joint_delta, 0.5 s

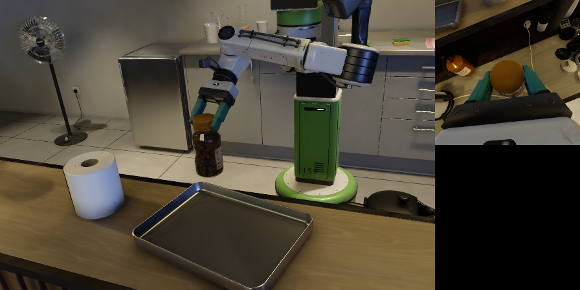R joints -39 96 72 134 -57 -91 100, 754 -167 1129, 74 -18 -65, -24 -97 0, 64. Torso joints 415. Camera 1640 271 1528, -82 -38 -43, -38 92 -9

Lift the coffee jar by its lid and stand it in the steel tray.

R473493367347440471682483
